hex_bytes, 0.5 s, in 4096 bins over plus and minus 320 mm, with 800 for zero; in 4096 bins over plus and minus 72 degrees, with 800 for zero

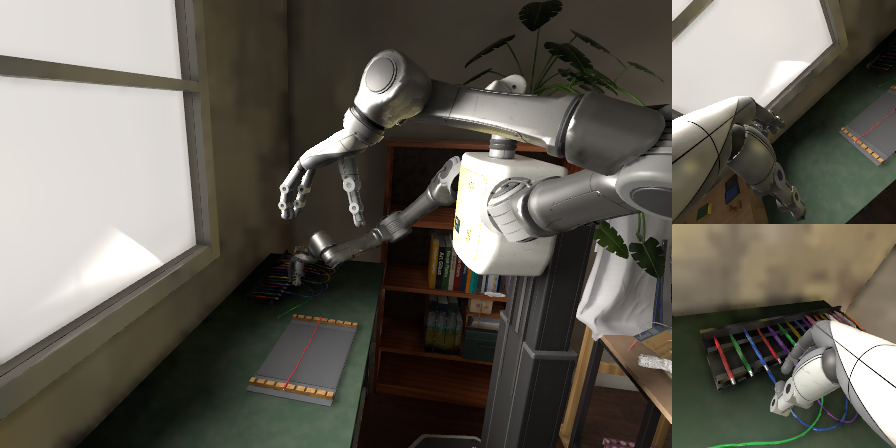R -154 650 1365, -25 96 -13, -46 0 89, 4, tips 17 36 122, 19 66 124, 7 47 80, -11 44 71. L -12 170 627, 0 100 0, 93 0 -37, 104, tips 9 10 133, 25 -112 135, 6 -113 135, -11 -113 131. Base. Camera 718, 1 29 96, 100 -2 0

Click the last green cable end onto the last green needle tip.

90A65D8928FE82C4D8F69800800800800800800800800800800800800800800800800800800000800800800800800800800800800800800800800800800
